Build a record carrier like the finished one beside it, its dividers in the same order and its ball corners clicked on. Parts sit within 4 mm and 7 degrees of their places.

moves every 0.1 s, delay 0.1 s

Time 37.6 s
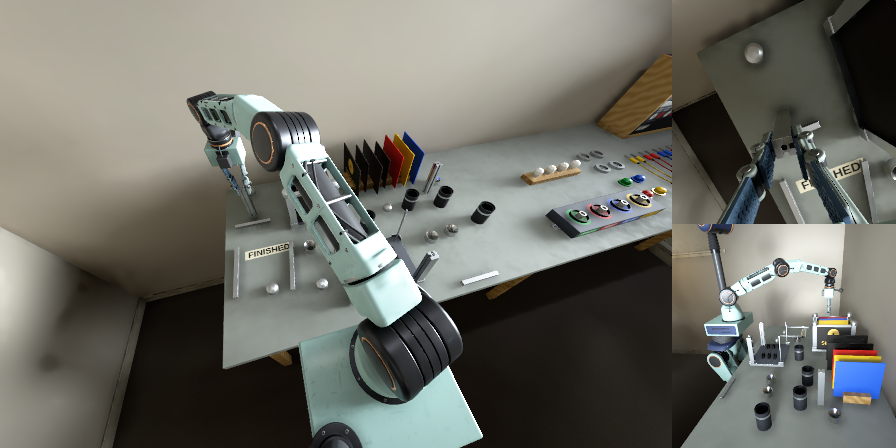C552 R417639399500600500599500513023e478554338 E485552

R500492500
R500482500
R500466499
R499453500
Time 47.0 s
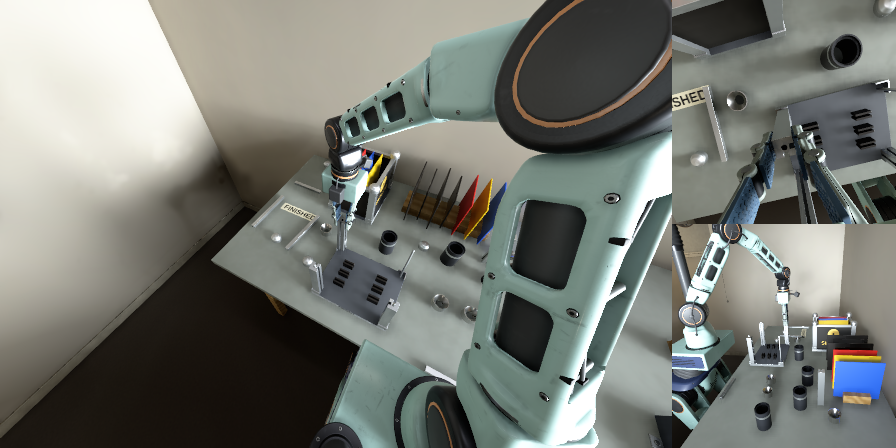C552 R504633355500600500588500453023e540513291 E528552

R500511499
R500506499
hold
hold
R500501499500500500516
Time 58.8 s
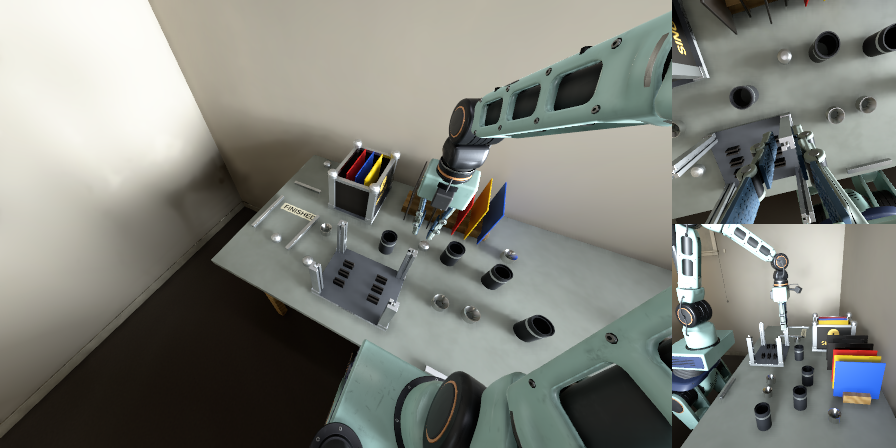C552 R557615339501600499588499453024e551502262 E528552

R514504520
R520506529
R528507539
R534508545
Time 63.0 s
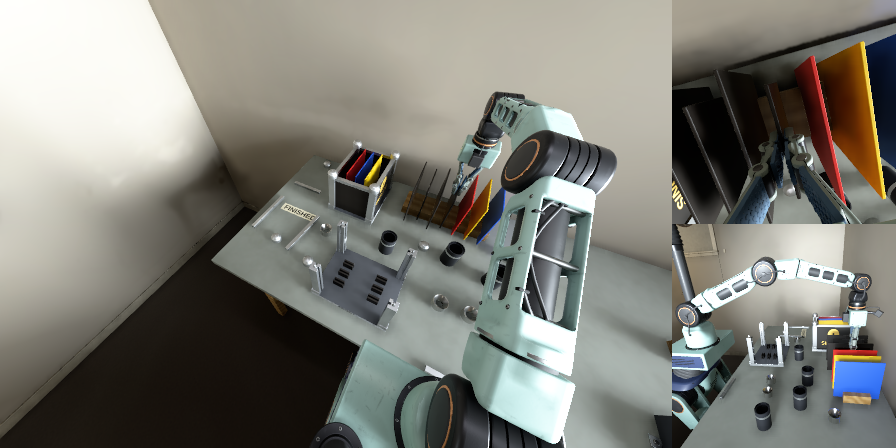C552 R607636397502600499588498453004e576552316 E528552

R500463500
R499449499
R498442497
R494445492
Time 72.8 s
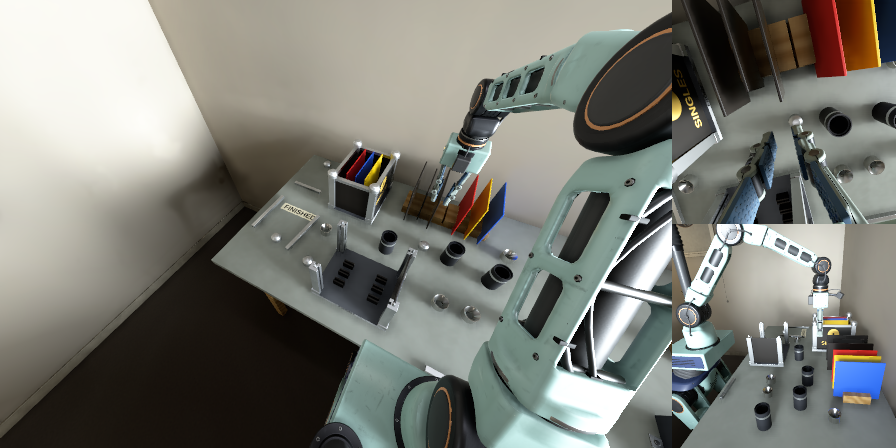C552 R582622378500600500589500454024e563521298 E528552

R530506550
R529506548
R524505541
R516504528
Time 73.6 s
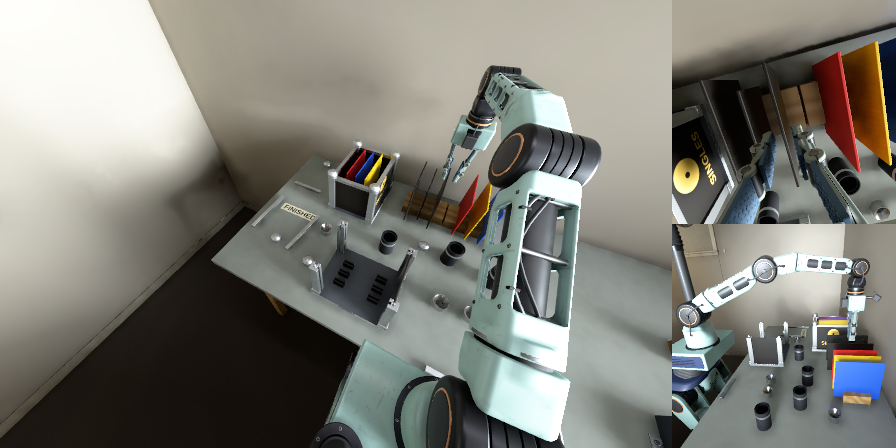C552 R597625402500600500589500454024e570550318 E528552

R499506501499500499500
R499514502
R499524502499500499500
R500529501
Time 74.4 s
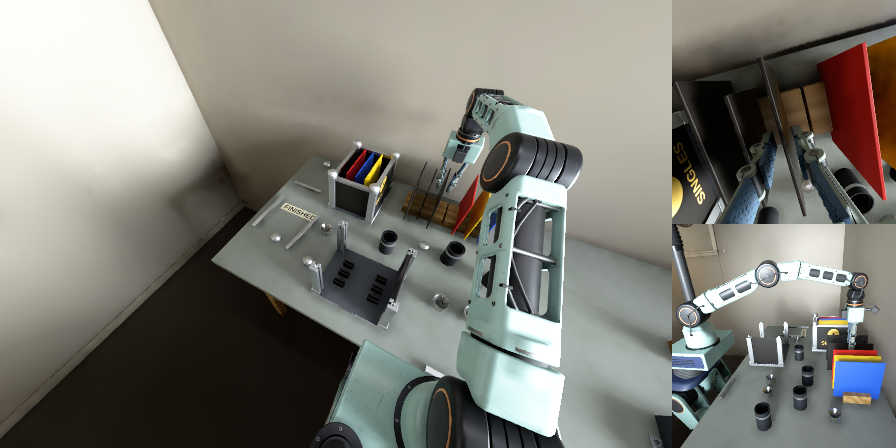C552 R597639403502600499589498454024e570555320 E528552

R500500500
hold
R500500500500500500476
hold
hold
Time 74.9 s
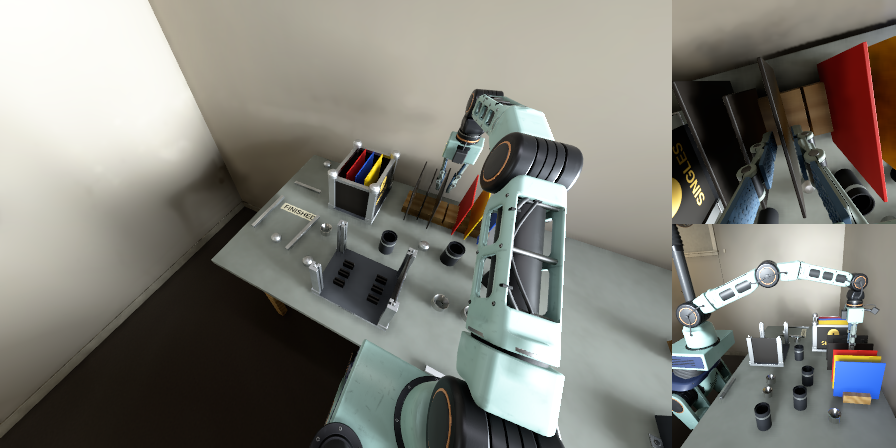C552 R597639403502600499589498454010e570555320 E528552

hold
hold
hold
R500499500
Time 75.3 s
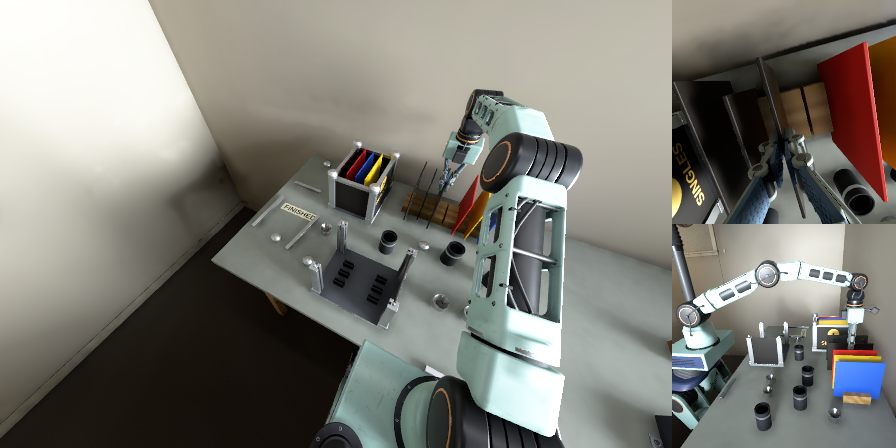C552 R597639403502600499589498454004e570555320 E528552

R500492500
R500481500
R500463500
R499449499
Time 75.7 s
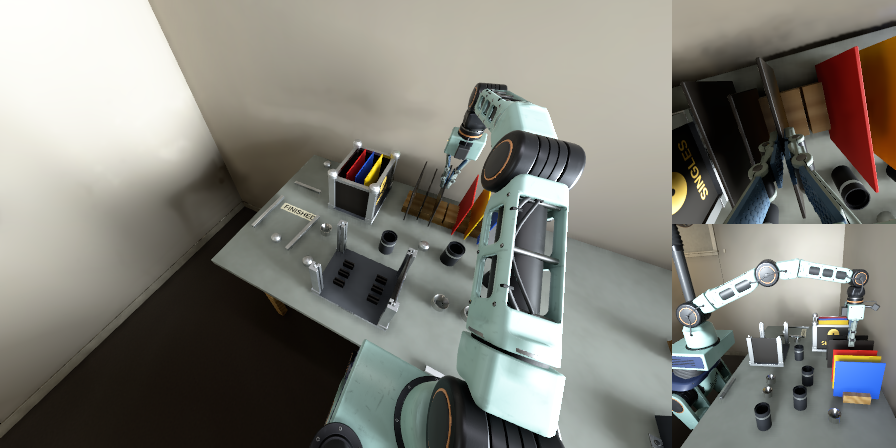C552 R597627403502600499589498454004e570553319 E528552

R498441498
R496441496499498500500
R488445489499492500500
R478452480500486500500
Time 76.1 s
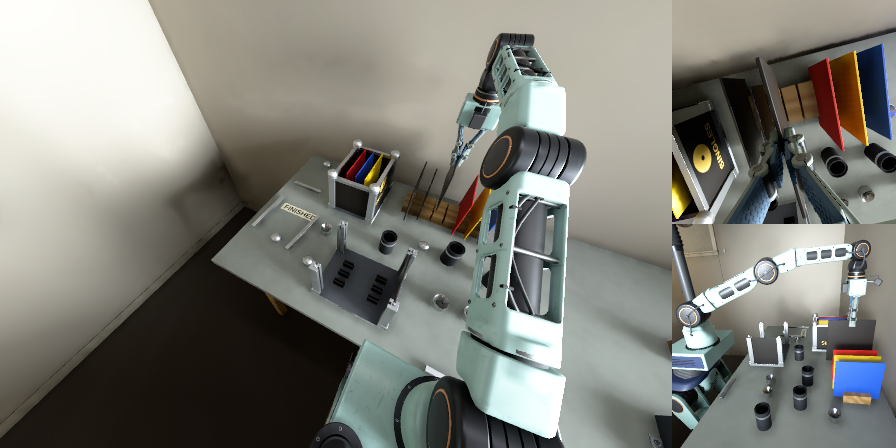C552 R594606400501600498591498458004e567549318 E528552

R468456472500480500500
R463463467500476500500
R462467466500475500500
R461466465499475501500
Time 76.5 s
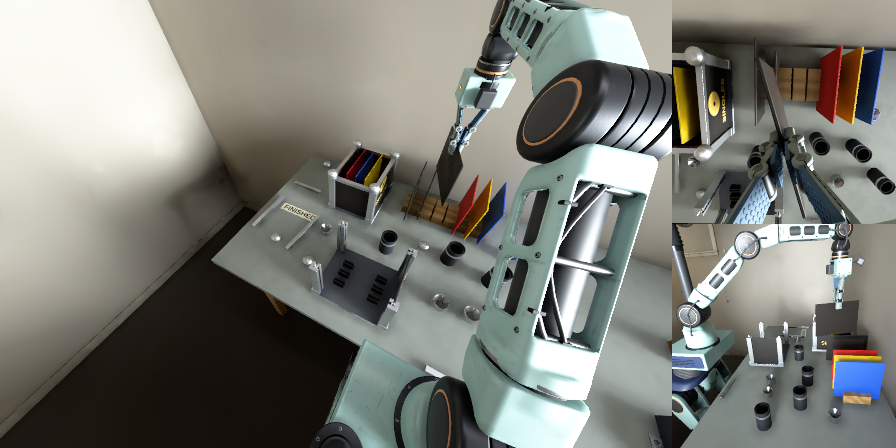C552 R579588387502600500600498491004e560523301 E528552

R461466466499475501500
R461468467499475501500
R461467467499475500500
R462466467499475500500
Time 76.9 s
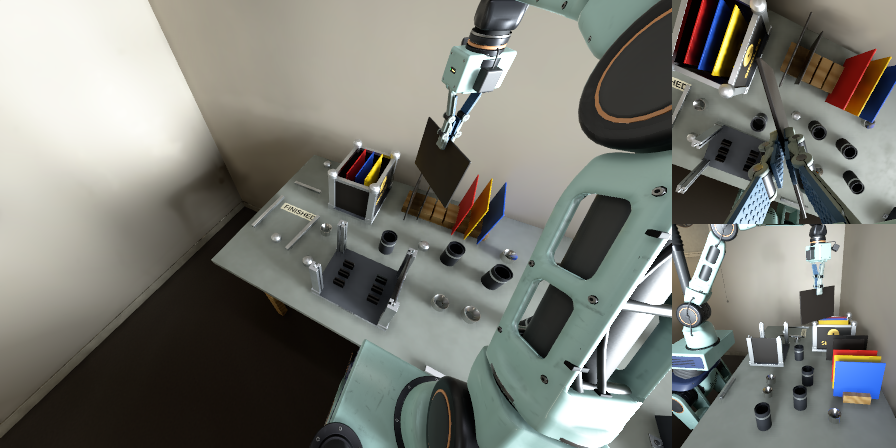C552 R562574373502600501596498529004e554510284 E528552

R461466466499475501500
R461468466499475501500
R459474465499473501500
R458483464499472500500
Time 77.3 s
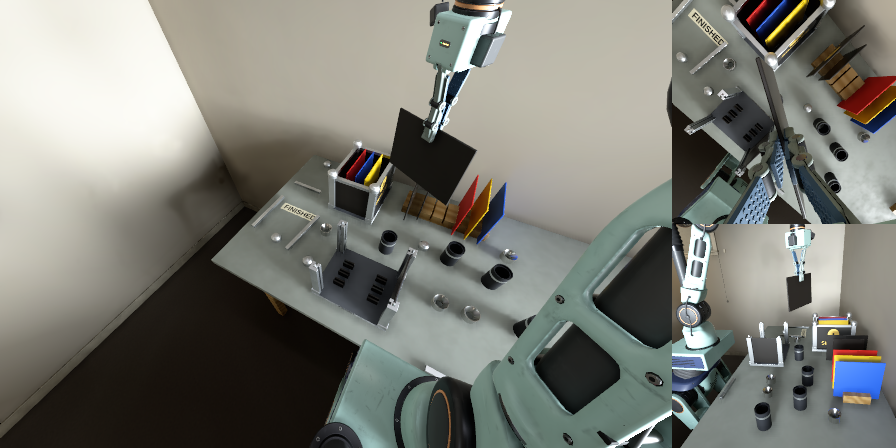C552 R545560358501600501577499564004e547503270 E528552

R460502465499474500500
R465522470499478501500
R474541479499483501500
R484552487499490500500
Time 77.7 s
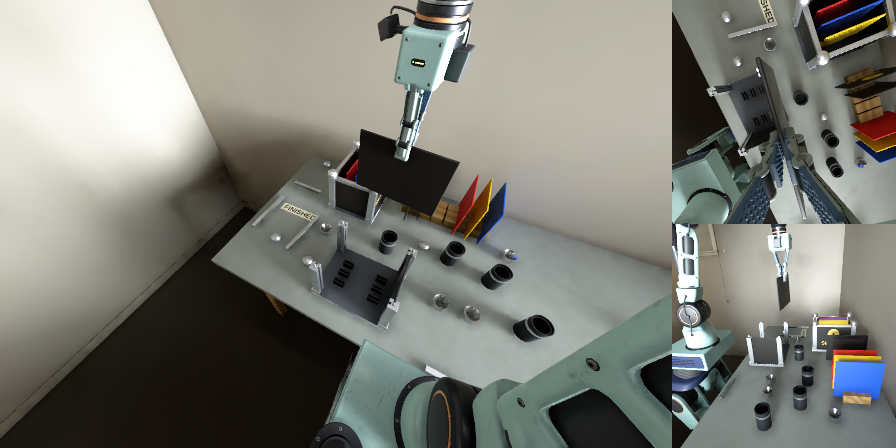C552 R529571344500600501550499587004e542500257 E528552

R492556493499495500500
R497553497500497501500
R499540499500499501500
R500525500
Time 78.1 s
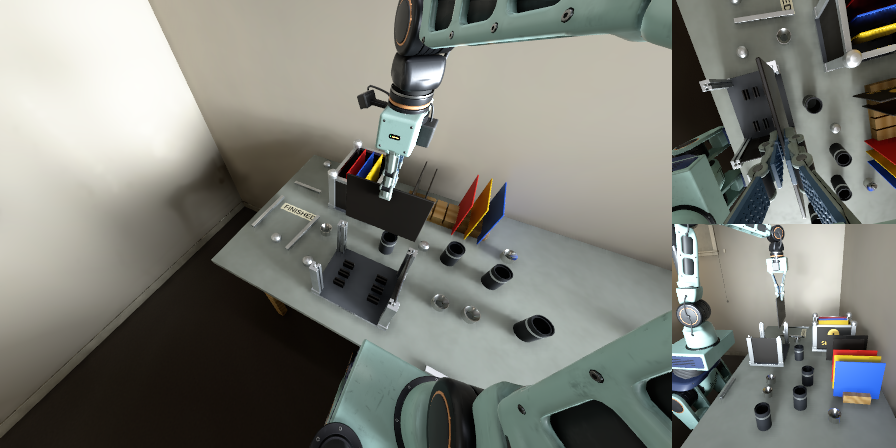C552 R527592343500600500547500588004e542500258 E528552

R500510500
hold
R501499500
hold
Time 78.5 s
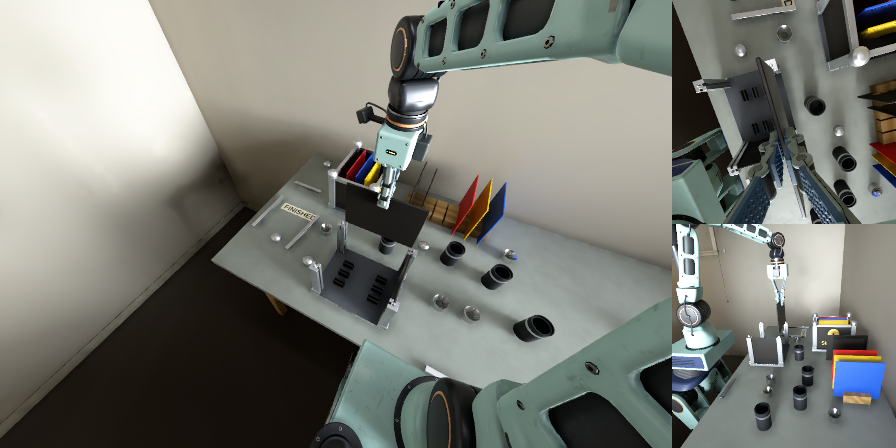C552 R527593343500600500547500588004e543500259 E528552

hold
hold
R499504501499500500500
R499508502
R499509502499500500500
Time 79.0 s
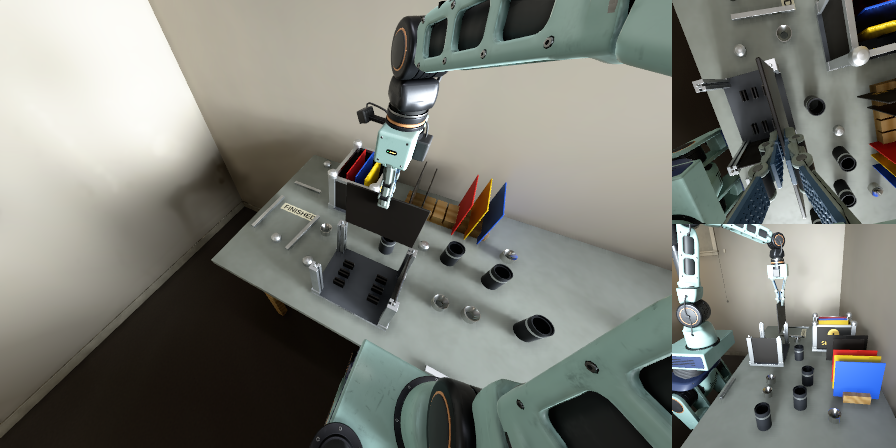C552 R527595343500600499547501588004e543501260 E528552

R500507500
R500506499
R500506500
hold
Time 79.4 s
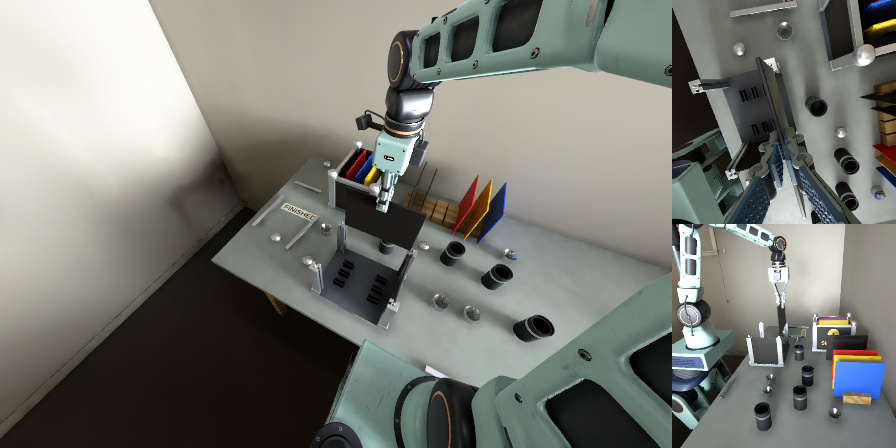C552 R527598343500600499547501588004e543501262 E528552

R500501500
hold
hold
R500507500
R500516500
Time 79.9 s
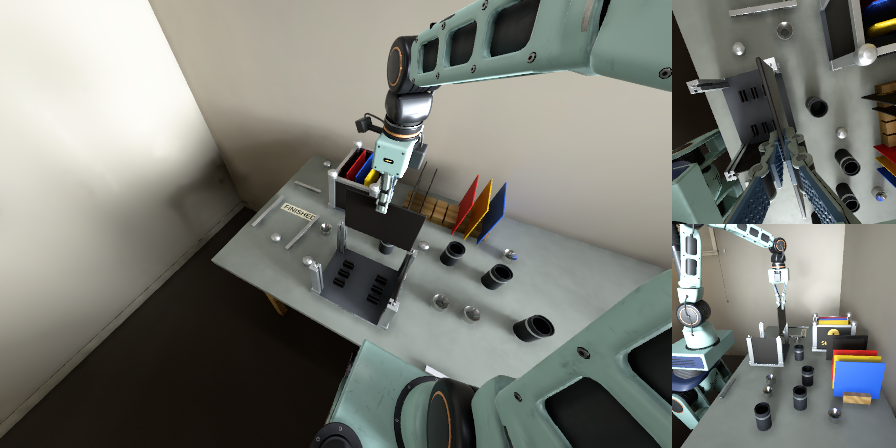C552 R527599343500600499547501588004e543501262 E528552

R500526500
R500534500
R500540500
R500542499
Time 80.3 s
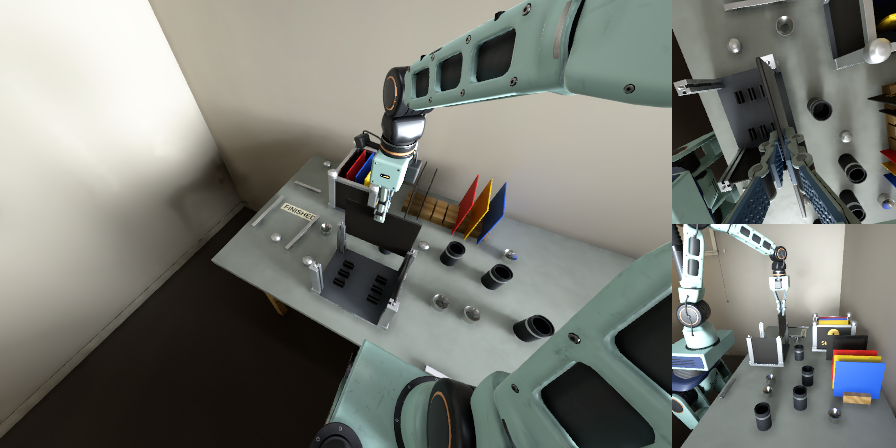C552 R527612343500600498547502588004e545503268 E528552

R500540499
R500538499
R500531500
R500524500
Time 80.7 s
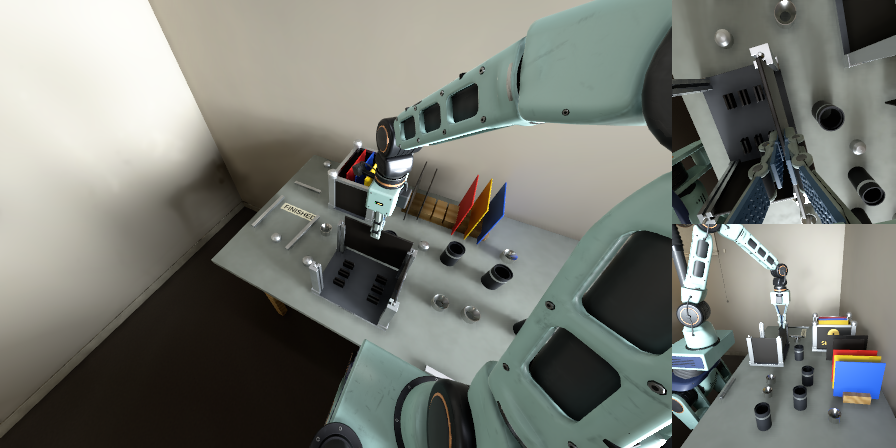C552 R527631343500600498547502588004e546506277 E528552

R500517500
R500511500
R500505500
hold
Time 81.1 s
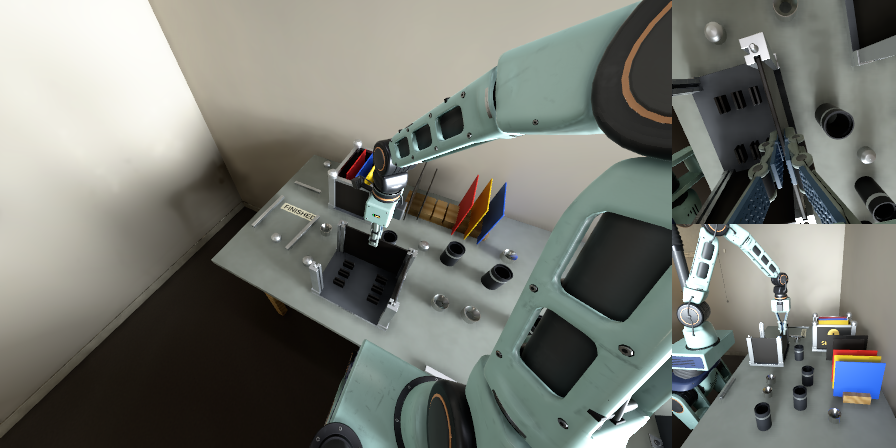C552 R527636343500600499547501588004e547508280 E528552

hold
R500500500500500500512
hold
hold
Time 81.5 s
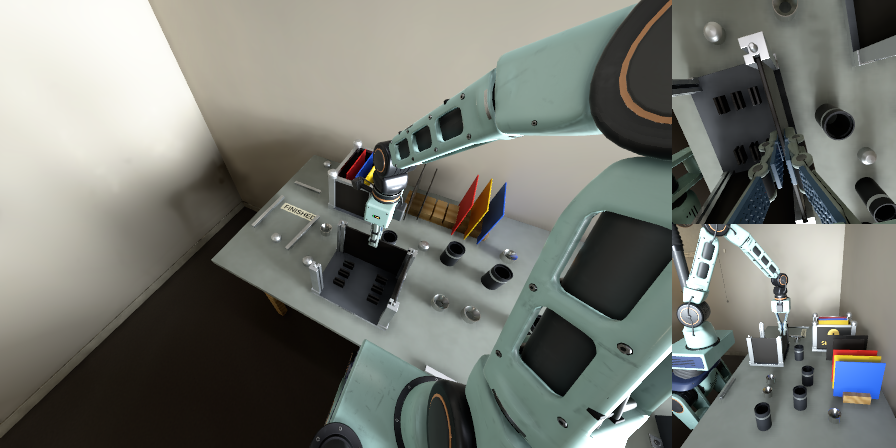C552 R527636343499600499547501588010e547508280 E528552

hold
R500499500
R500493500
R500483500
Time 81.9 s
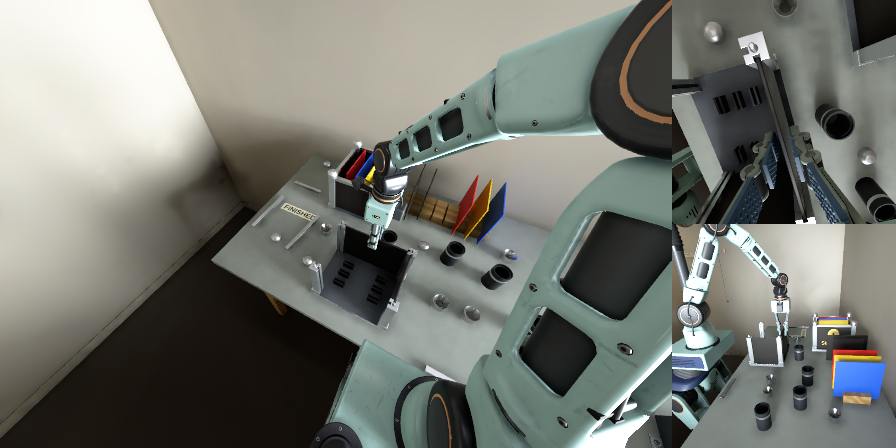C552 R527636343500600499547501588018e547507279 E528552

R500469500
R500460500
R500464500
R500474500
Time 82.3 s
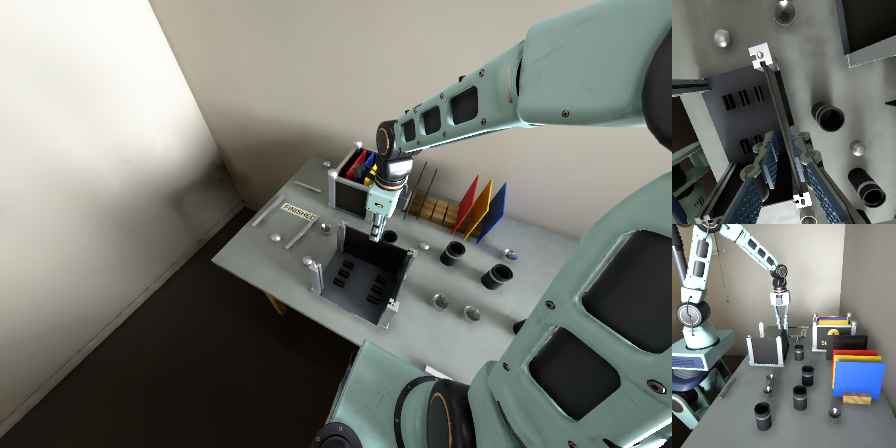C552 R527622343500600499547501588018e545504271 E528552

R500490500
R500502500
R500506500
hold
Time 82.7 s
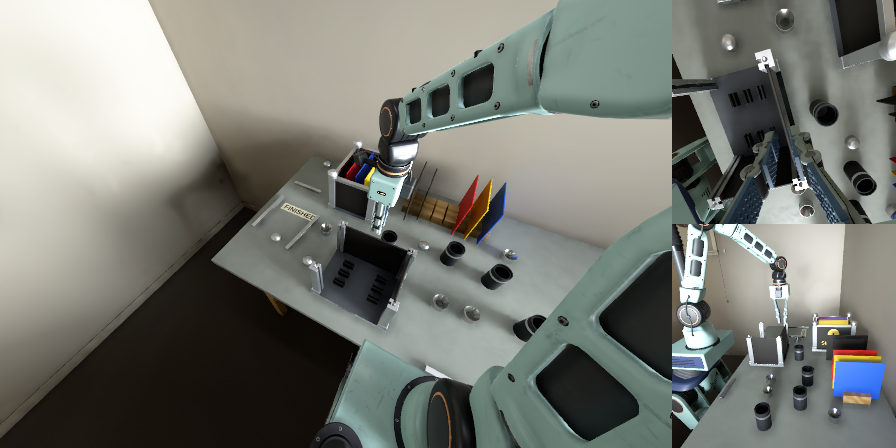C552 R527619343500600499547501588018e545503270 E528552

hold
hold
B500501500
B500506500
B500512500
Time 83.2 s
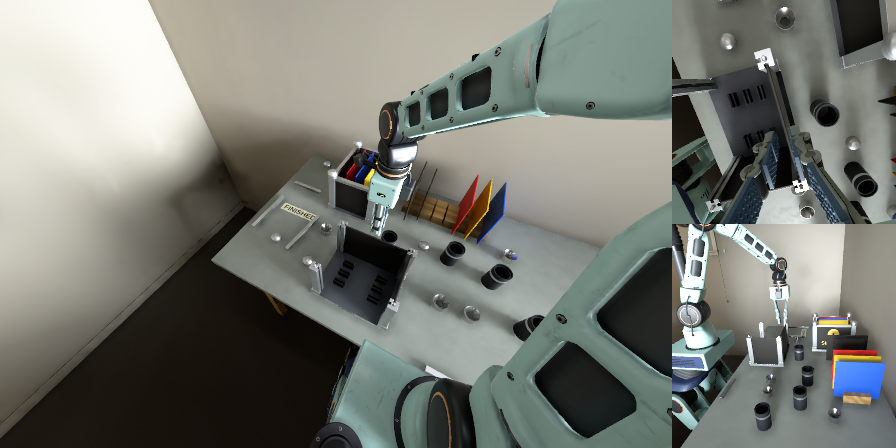C552 R527619343500600499547501588018e545503270 E528552

B500518500
B500523500
B500527500
B500531500
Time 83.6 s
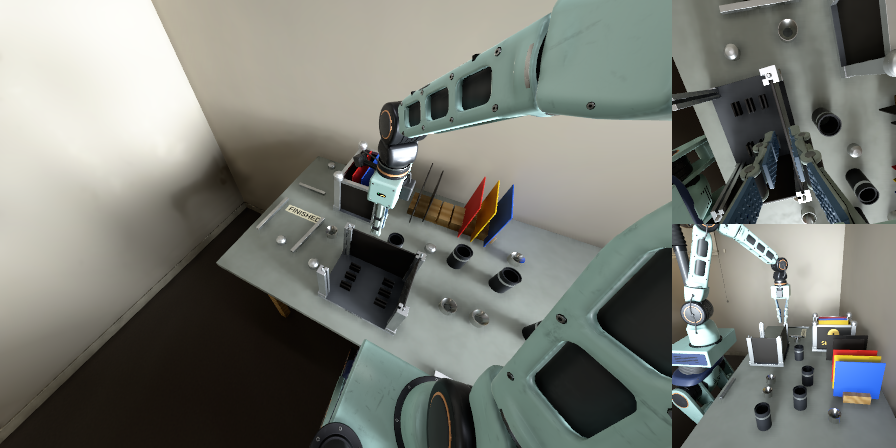C552 R527619343499600499547501588018e544503271 E528552

B500534500
B500535499
B500535499
B500534500
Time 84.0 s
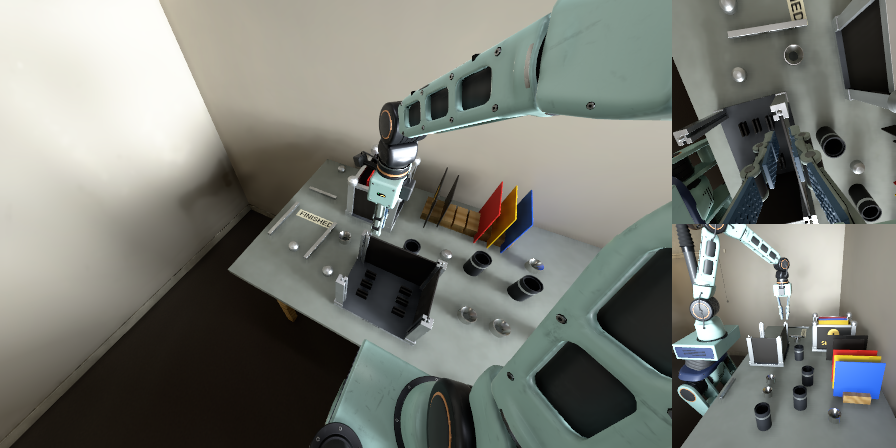C552 R527619343500600499547501588018e545503270 E528552

B500532500
B499529500
B499525500
B500521500
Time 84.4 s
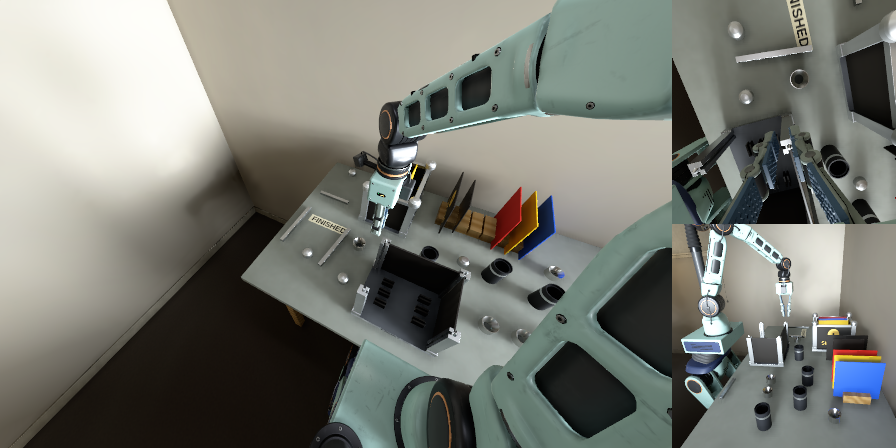C552 R527619343500600499547501588018e544503270 E528552

B500515500
B500509500
hold
hold
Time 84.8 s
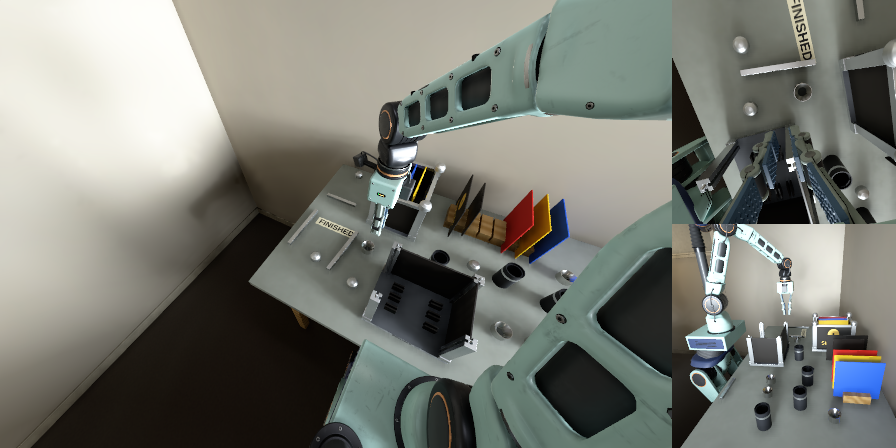C552 R527619343500600499547501588018e546503270 E528552

R502500500500500500506
R506500503500503500500
R513499506500506500500
R525499512501512501500
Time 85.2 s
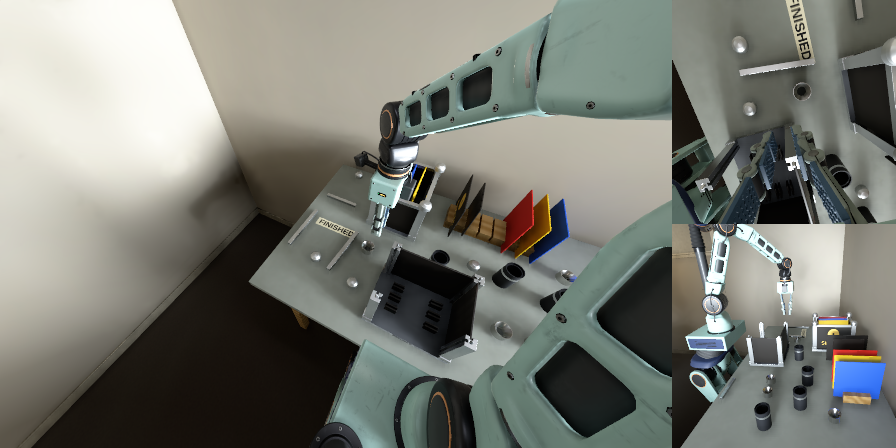C552 R529619344500600499550501587024e546504271 E528552

R537498517501517501500
R547498521501521501500
R551498523501523501500
R553498524502524501500
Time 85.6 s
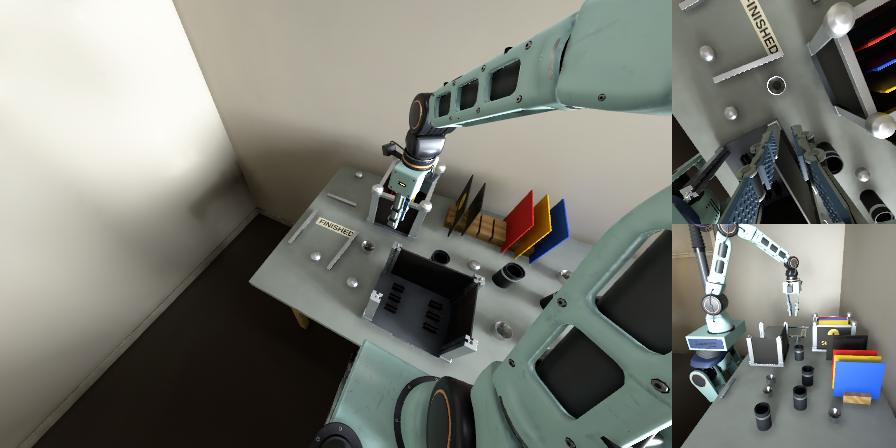C552 R549618353498600501574501567024e551506275 E528552

R552497524502524501500
R553497524502525500500
R553498524502524500500
R553498524502524500500
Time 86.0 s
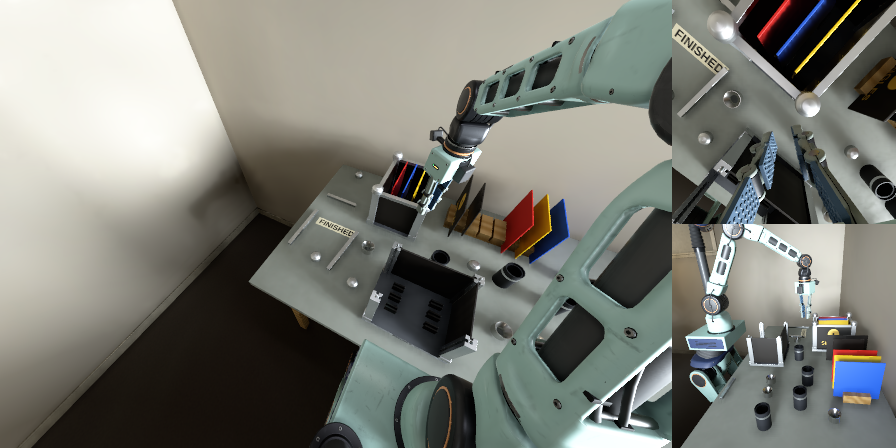C552 R569617362497600503592501540024e558510282 E528552

R552497524502524500500
R553497524502525500500
R552498523503524499500
R553498524503524499500
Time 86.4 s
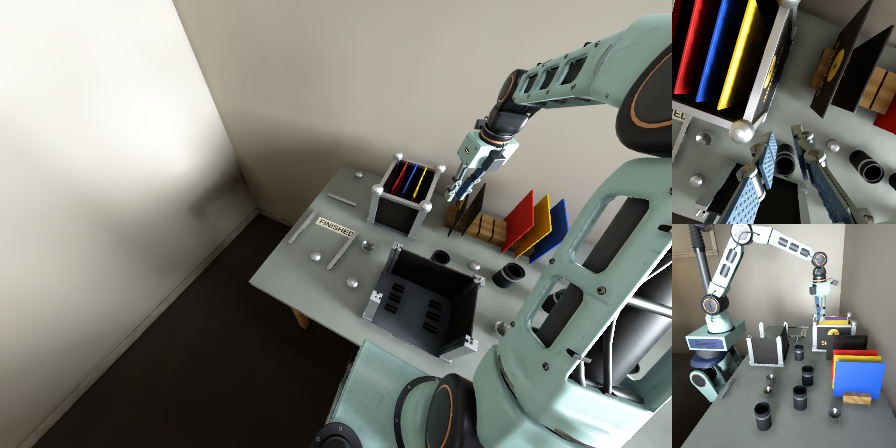C552 R595616373499600507600501499024e566517291 E528552

R552497524502524499500
R552499524502524499500
R548502522502522499500
R539512517502517499500
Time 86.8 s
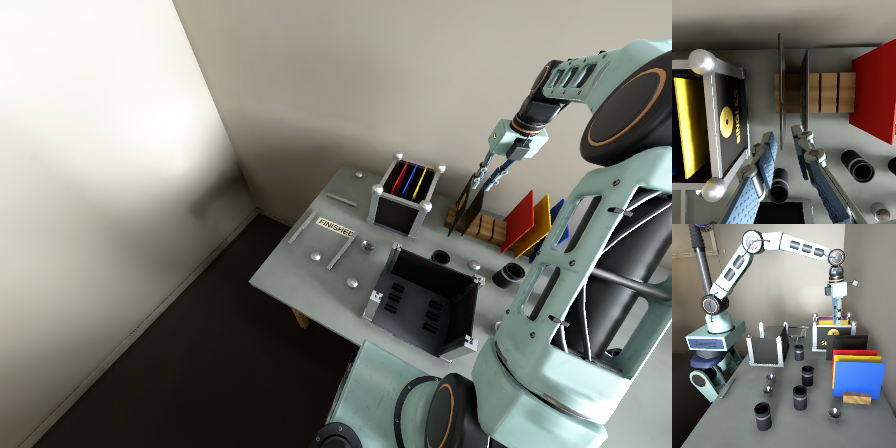C552 R615615382502600508595501468024e575530301 E528552

R525523512502511499500
R512525507501506499500
R504519503
R501510501
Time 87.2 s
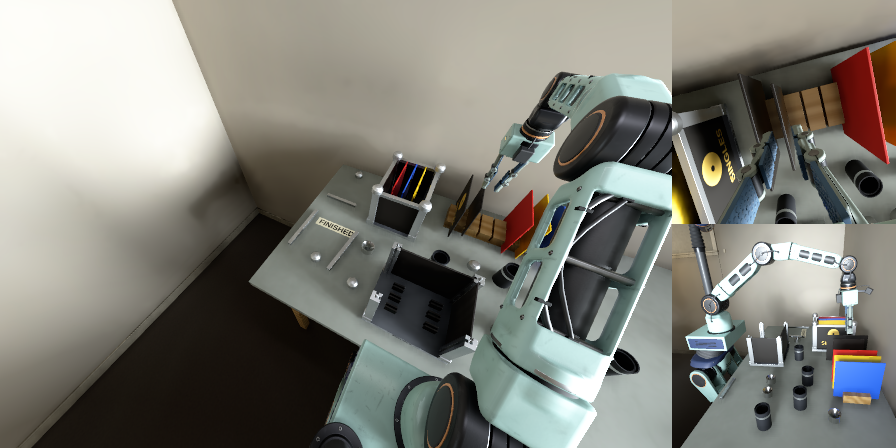C552 R625624387504600509589501454024e578537306 E528552

R500503500501500499500
hold
hold
hold
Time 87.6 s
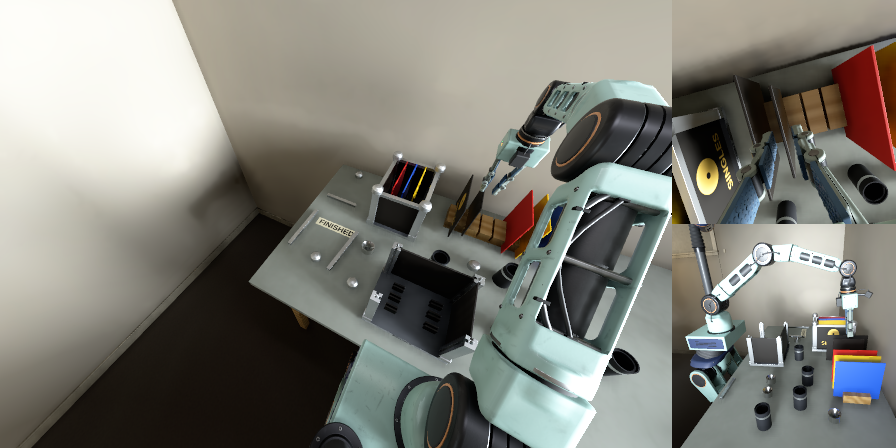C552 R625626387505599510589500454024e578537306 E528552

hold
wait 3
R499506501499500499500
R498514502
R498524502499501499500
